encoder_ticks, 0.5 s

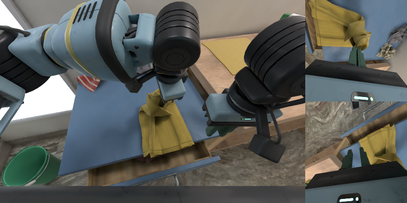R joints 131 46 -81 138 -74 95 -86, 335 -163 281, 0 0 -100, 1 100 0, 22. L joints 125 8 -81 105 78 -100 19, 460 -36 287, 32 0 -95, 92 25 31, 2. Torso joints 354. Base. Head 0 52. Camera 207 0 568, 62 0 -79, 0 -100 0
3533,2569,1121,3614,1204,3131,1064,22,3476,2140,1126,3244,2937,909,2266,2,354,0,0,2048,2048,2639

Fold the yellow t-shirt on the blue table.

3534,2568,1123,3614,1206,3132,1065,22,3524,2110,1066,3321,2940,931,2379,5,353,0,0,2048,2048,2638
